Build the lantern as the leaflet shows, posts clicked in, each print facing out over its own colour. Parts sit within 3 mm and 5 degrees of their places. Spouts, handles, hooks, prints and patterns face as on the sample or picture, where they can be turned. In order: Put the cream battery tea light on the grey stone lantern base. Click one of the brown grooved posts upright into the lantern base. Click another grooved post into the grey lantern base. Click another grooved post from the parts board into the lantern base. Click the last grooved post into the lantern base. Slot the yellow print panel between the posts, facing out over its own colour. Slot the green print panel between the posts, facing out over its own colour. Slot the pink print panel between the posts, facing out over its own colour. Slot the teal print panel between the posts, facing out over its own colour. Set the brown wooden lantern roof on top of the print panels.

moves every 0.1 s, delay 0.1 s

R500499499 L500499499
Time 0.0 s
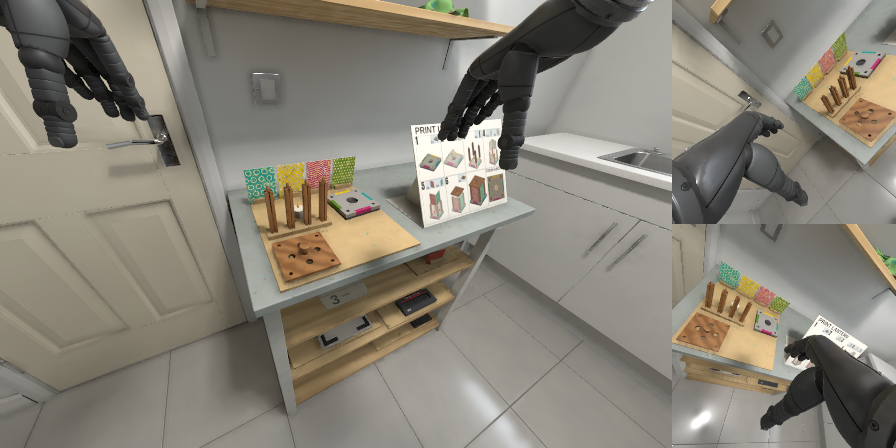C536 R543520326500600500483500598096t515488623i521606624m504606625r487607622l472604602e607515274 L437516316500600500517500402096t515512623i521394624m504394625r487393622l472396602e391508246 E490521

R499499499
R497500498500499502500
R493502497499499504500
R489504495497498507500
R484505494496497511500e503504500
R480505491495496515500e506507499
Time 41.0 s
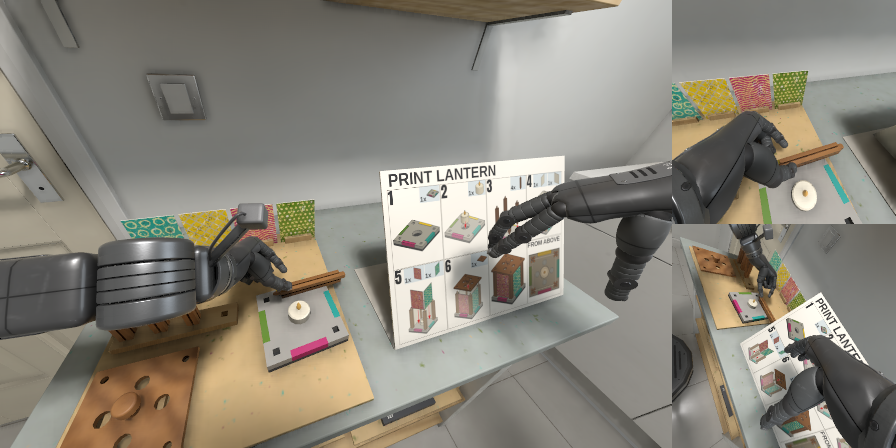C536 R566548300500600500418500557096t515488623i521606624m504606625r487607622l472604602e632550251 L477581321555581520537498407015t515474625i515433626m506456575r490460566l478461559e385543263 E490521

hold
hold
hold
L499505498501500500500
L499511498t500496500i500504500
L499516498t500494500i500506500
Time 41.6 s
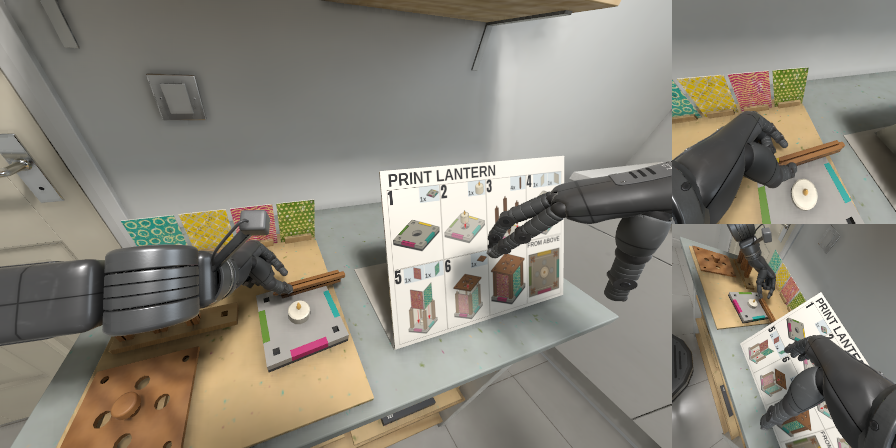C536 R566549300500600500418500557096t515488623i521606624m504606625r487607622l472604602e632550251 L478584321555581521537498407014t515474625i515433626m506456575r490460566l478461559e385544264 E490521

L499514498t500494500i500506500
L499509498t500495500i500506500
Lt500499500i500503500
Lt501487496i502514495m500500498r500500498l501499499
Lt503475490i505526488m500500497r500500497l501499498
Lt504466484i507533482m500500497r500500497l501500497
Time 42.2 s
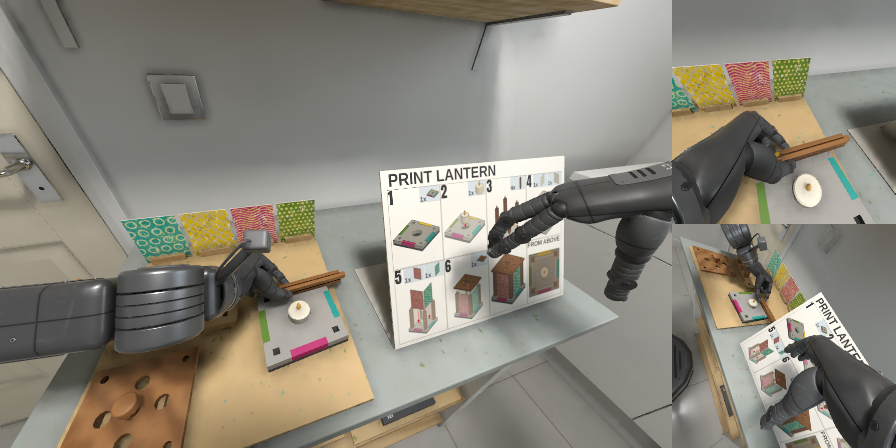C536 R566549300500600500418500557096t515488623i521606624m504606625r487607622l472604602e632550251 L477588321555581521537499407005t515468625i515440626m506456574r490460566l479461559e385548264 E490521

L500498499m500500497r500500497l501500497
L500493499t504466484i507532483m500500497r500500497
L499488499m500500497r500500497l500500498
L499484499m500500497r500500497l500500498
L499483499e500489498
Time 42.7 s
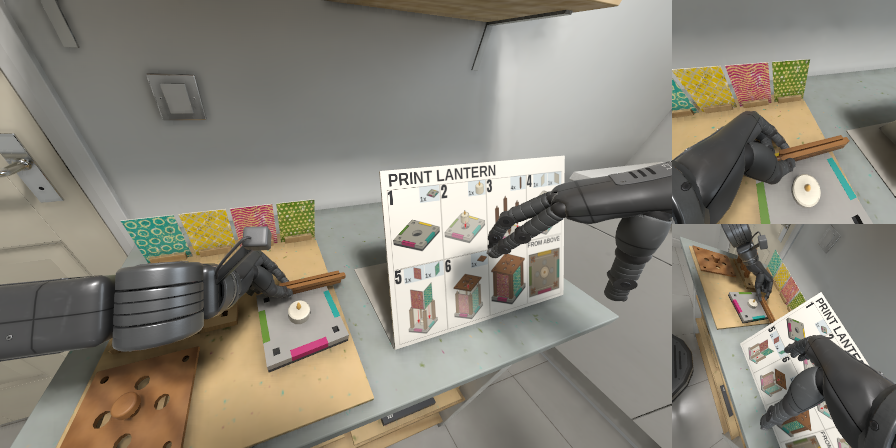C536 R566549300500600500418500557096t515488623i521606624m504606625r487607622l472604602e632550251 L478587321555581521537498407003t515467624i516441625m506456569r490460561l479461555e385547264 E490521

L499488499m500500497r500499497l500499498e500490498
hold
Li507533483m500500497l500499498
hold
Lm500499497r500499499l500499499
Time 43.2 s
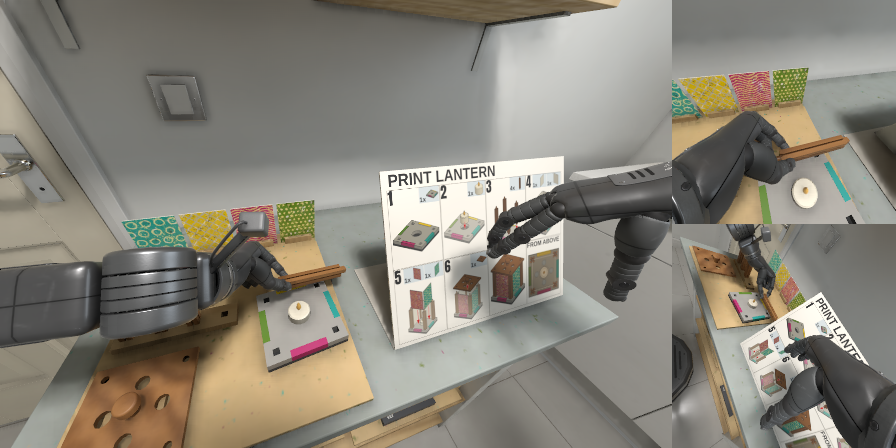C536 R566549300500600500418500557096t515488623i521606624m504606625r487607622l472604602e632550251 L477583321555581521537499407004t515467624i516441625m506456565r490459557l478460552e385544264 E490521

L500498500501501501500
L500496500502503503500
L501493501504506506500r499499499
L502491501506509509500
L503489501508511511500
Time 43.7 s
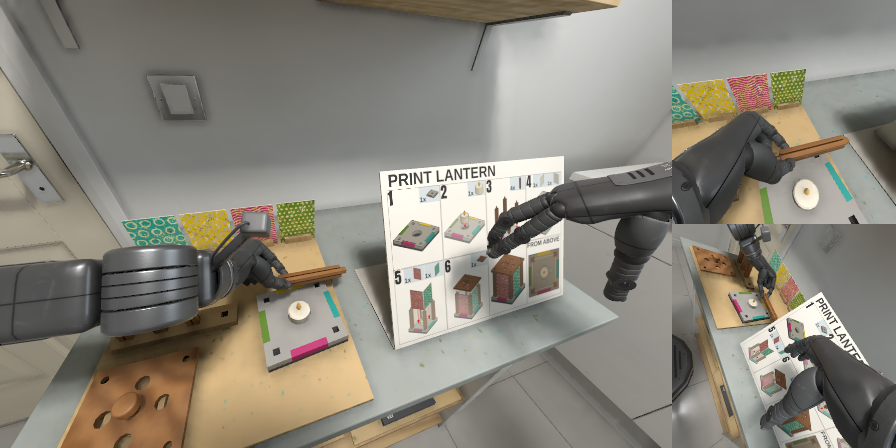C536 R566549300500600500418500557096t515488623i521606624m504606625r487607622l472604602e632550251 L478582322552583521534502406004t515467624i516440626m506455563r490458556l478459551e385543264 E490521

L503488501508512512500
L503487502508513513500
L503487502508513514500
L503488502509513514500
L503488501509513513500
